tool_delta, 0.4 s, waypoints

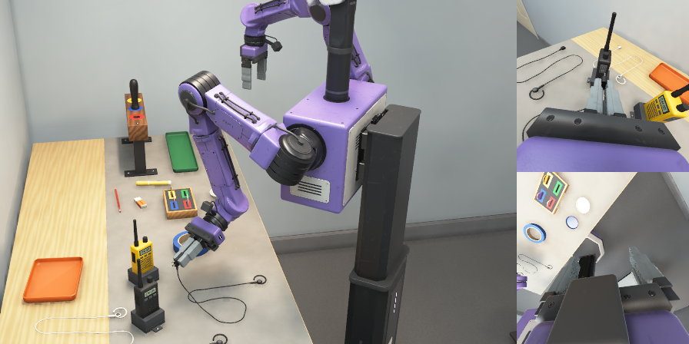R -1 750 2134, 0 100 0, 45 0 89, 94. L -186 1021 1493, -61 43 -66, -73 0 68, 9. Base. Camera 1161, 1 45 89, 100 -2 0

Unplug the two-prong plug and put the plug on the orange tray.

R500500500 L626581513488491512491 B500500500
